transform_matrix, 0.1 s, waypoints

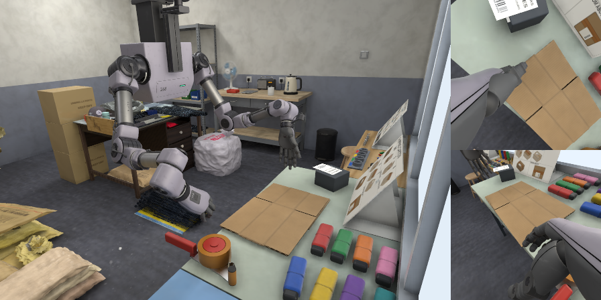R 471 -314 137, -54 34 -77, 75 61 -26, 70, tips 15 4 125, 24 89 126, 5 89 126, -15 89 122, -36 86 110. L 576 170 189, 7 -91 -40, -18 -40 90, 30, tips 56 -104 74, 30 -143 97, 5 -153 102, -20 -144 98, -44 -122 85. Base. Camera 1058 -900 646, -57 75 -35, 80 59 -3
right matrix: -0.381 0.748 -0.543 0.471 0.718 0.609 0.337 -0.314 0.583 -0.261 -0.769 0.137; gripper: 0.070; thumb: 0.015 0.004 0.125; index: 0.024 0.089 0.126; middle: 0.005 0.089 0.126; ring: -0.015 0.089 0.122; little: -0.036 0.086 0.110
left matrix: 0.980 -0.183 0.072 0.576 -0.008 -0.404 -0.915 0.170 0.197 0.896 -0.398 0.189; gripper: 0.030; thumb: 0.056 -0.104 0.074; index: 0.030 -0.143 0.097; middle: 0.005 -0.153 0.102; ring: -0.020 -0.144 0.098; little: -0.044 -0.122 0.085
base: 0.000 0.000 0.000

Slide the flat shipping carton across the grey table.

right matrix: 0.113 0.826 -0.552 0.491 0.749 0.294 0.593 -0.274 0.653 -0.481 -0.585 0.157; thumb: 0.015 0.004 0.124; index: 0.025 0.089 0.126; little: -0.036 0.089 0.109
left matrix: 0.980 -0.184 0.072 0.577 -0.009 -0.403 -0.915 0.170 0.197 0.896 -0.397 0.189; gripper: 0.029; thumb: 0.056 -0.104 0.075; index: 0.030 -0.142 0.098; little: -0.044 -0.123 0.085
